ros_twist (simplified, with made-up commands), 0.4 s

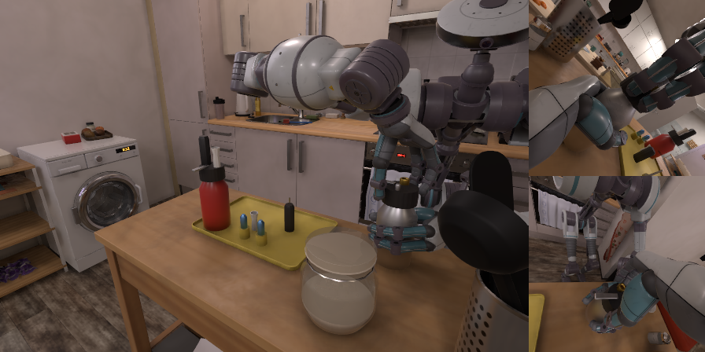R 541 -202 172, 0 -2 -100, -64 76 -2, 78, tips 21 9 153, 30 107 155, 6 107 154. L 548 -235 82, -2 -100 -8, -100 2 1, 44, tips 22 -22 152, 30 -89 154, 6 -82 153. Base. Camera 1152 -271 409, -88 -33 -34, -34 94 -3

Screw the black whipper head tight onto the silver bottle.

right_twist: {linear: {x: 0.001, y: 0.000, z: -0.001}, angular: {x: 0.00, y: 0.00, z: 0.00}}
right_gripper: {position: 0.070}
right_thumb: {thumb_x: 0.000, thumb_y: 0.012, thumb_z: 0.000}
right_index: {index_x: 0.000, index_y: -0.010, index_z: 0.000}
right_middle: {middle_x: -0.001, middle_y: -0.012, middle_z: 0.000}
left_twist: {linear: {x: 0.000, y: 0.000, z: 0.000}, angular: {x: 0.00, y: 0.00, z: 0.00}}
left_gripper: {position: 0.028}
left_thumb: {thumb_x: 0.000, thumb_y: 0.000, thumb_z: 0.000}
left_index: {index_x: 0.000, index_y: 0.000, index_z: 0.000}
left_middle: {middle_x: 0.000, middle_y: 0.000, middle_z: 0.000}
cmd_vel: {linear: {x: 0.000, y: 0.000}, angular: {z: 0.000}}
